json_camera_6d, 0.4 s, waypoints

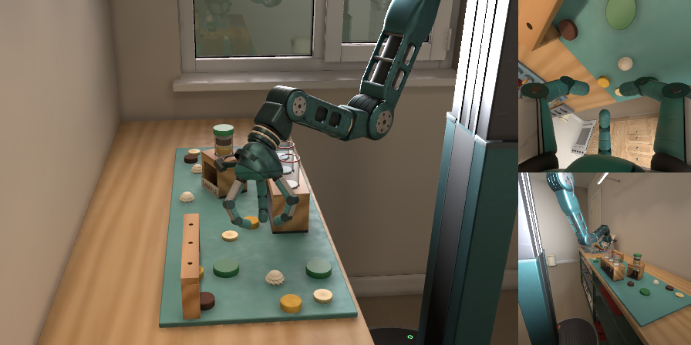R 7 102 1151, 7 100 7, 88 -9 46, 49, tips 0 -33 138, 28 16 137, -28 16 137. Base. Camera 703, 0 -92 -40
{"arm": {"position": [0.007, 0.102, 1.151], "rotation": [-0.464, -0.032, 0.885, 0.883, -0.094, 0.460], "gripper": 0.049, "thumb": [0.000, -0.033, 0.138], "index": [0.028, 0.016, 0.137], "middle": [-0.028, 0.016, 0.137]}, "base": [0.000, 0.000, 0.000]}

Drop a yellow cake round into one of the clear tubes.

{"arm": {"position": [0.048, 0.166, 1.097], "rotation": [-0.699, -0.246, 0.672, 0.713, -0.159, 0.683], "gripper": 0.049, "thumb": [0.000, -0.033, 0.137], "index": [0.029, 0.016, 0.137], "middle": [-0.028, 0.016, 0.137]}, "base": [0.000, 0.000, 0.000]}
